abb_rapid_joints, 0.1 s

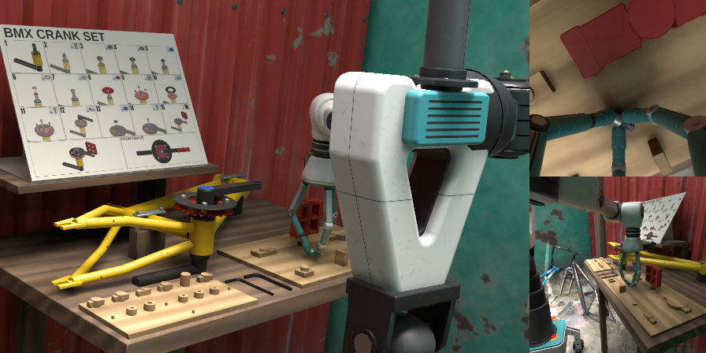R joints 89 64 -96 121 82 -82 -165, 510 -297 27, 0 0 -100, -74 -67 0, 7, tips 0 -8 199, 9 6 199, -8 6 199. Torso joints 309. Base. Camera -675 800 531, 76 -61 -22, -60 -79 11
MoveAbsJ [88.8,64.1,-96.4,120.9,82.0,-82.1,-164.6], vmax, fine, tool0;
g_MoveTo 6.6;
Set_thumb [0.0,-8.0,199.2];
Set_index [8.8,6.0,199.0];
Set_middle [-8.3,6.2,199.3];
Set_torso [309.0];
Set_base [0.0,0.0,0.0];

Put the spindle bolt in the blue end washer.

MoveAbsJ [89.9,64.4,-95.5,121.4,83.4,-83.5,-164.6], vmax, fine, tool0;
g_MoveTo 0.0;
Set_thumb [0.0,2.6,195.6];
Set_index [-3.3,-1.9,194.2];
Set_middle [4.7,-3.8,193.3];
Set_base [0.1,0.0,0.0];
